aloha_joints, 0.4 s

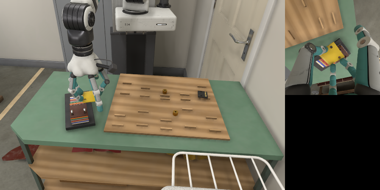R joints 19 50 69 0 62 64, 693 -214 114, -1 1 -100, 13 -99 -1, 48, tips 0 -33 146, 90 -29 144, 17 27 146, -17 27 146, -99 -32 141. Torso joints 712. Base. Camera 1319 -119 540, -81 12 -57, 12 99 3
[0.329, 0.870, 1.204, 0.005, 1.075, 1.112, 0.31, 0.000, -0.033, 0.146, 0.090, -0.029, 0.144, 0.017, 0.027, 0.146, -0.017, 0.027, 0.146, -0.099, -0.032, 0.141, 0.712, 0.000, 0.000, 0.000]

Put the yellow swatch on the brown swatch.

[0.387, 0.981, 1.043, 0.003, 1.123, 1.007, 0.21, 0.000, -0.024, 0.143, 0.090, -0.030, 0.144, 0.015, 0.020, 0.144, -0.015, 0.020, 0.144, -0.100, -0.032, 0.140, 0.712, 0.000, 0.000, 0.000]
